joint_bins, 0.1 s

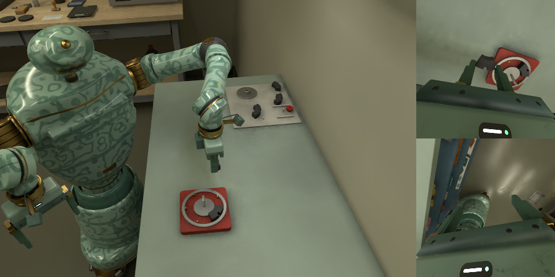R joints 129 62 -90 122 -115 127 -163, 434 -269 130, 0 0 -100, 0 -100 0, 110. L joints 131 31 -107 90 144 -105 141, 566 161 102, 0 1 -100, 80 -60 0, 43. Torso joints 180. Base. Camera 992 -273 748, -53 52 -67, 73 68 -4

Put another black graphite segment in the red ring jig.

128 128 128 128 128 128 128 255 126 115 129 120 129 129 129 89 128 128 128 128
